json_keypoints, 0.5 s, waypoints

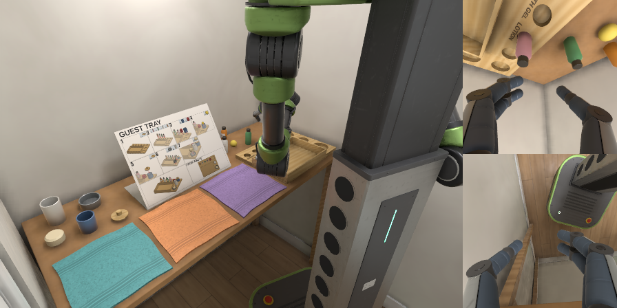R 168 -297 -13, 0 0 -100, -34 94 0, 55, tips 0 -37 146, 12 36 147, -12 36 147. L 582 -50 146, 59 -26 -76, 51 86 10, 53, tips 0 35 146, 12 -34 146, -12 -34 147. Base. Camera -519 574 677, 81 -32 -50, -38 -93 -2
{"right": {"points": [167.6, -297.4, 107.2, 180.4, -332.5, -12.8, 154.6, -261.9, -12.7], "thumb": [0.0, -36.7, 145.7], "index": [11.5, 35.6, 146.6], "middle": [-11.5, 35.6, 146.6]}, "left": {"points": [510.9, -18.8, 237.7, 600.1, -19.0, 149.7, 563.5, -81.1, 142.5], "thumb": [0.0, 35.4, 145.7], "index": [11.5, -34.1, 146.2], "middle": [-11.5, -34.3, 146.6]}, "base": [0.0, 0.0, 0.000]}

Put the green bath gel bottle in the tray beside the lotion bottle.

{"right": {"points": [167.7, -297.3, 107.2, 180.6, -332.5, -12.9, 154.8, -261.9, -12.8], "thumb": [0.0, -37.0, 145.7], "index": [11.5, 35.6, 146.2], "middle": [-11.5, 35.6, 146.2]}, "left": {"points": [603.2, 3.4, 275.5, 651.2, 12.0, 159.9, 592.9, -31.7, 155.5], "thumb": [0.0, 35.0, 145.8], "index": [11.5, -34.3, 146.2], "middle": [-11.5, -34.6, 146.6]}, "base": [0.0, 0.1, 0.000]}
